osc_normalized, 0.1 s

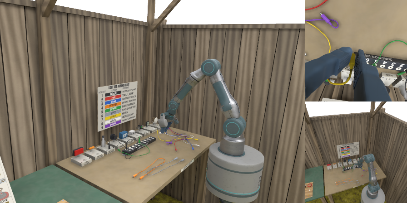R 555 -21 979, 35 -7 -93, 22 98 1, 10. Base. Camera -196 1503 1619, 48 -85 -23, -87 -50 5

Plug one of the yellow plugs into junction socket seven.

[0.002, 0.000, -0.045, 0.000, 0.000, 0.000, 0.98, 0.000, 0.000, 0.000]
